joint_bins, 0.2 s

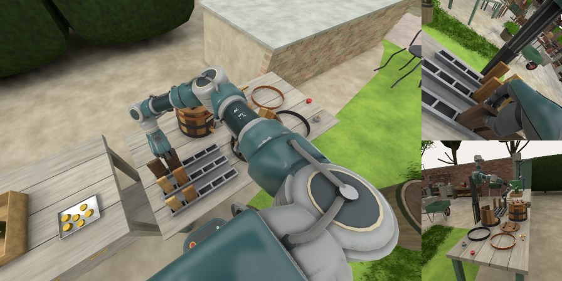R joints 80 12 -115 60 121 -89 -139, 491 -40 210, 0 -1 -100, -100 -2 0, 10, tips 15 34 124, 24 58 125, 6 59 125, -10 40 62, -21 40 56. Torso joints 898. Base. Head -31 58. Camera 115 -38 835, 45 -28 -85, -52 -85 0

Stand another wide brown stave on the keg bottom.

138 132 129 139 132 124 134 0 128 128 128 128 128 128 128 128 128 128 128 126 127 128 128 129 128 128 128 128 128
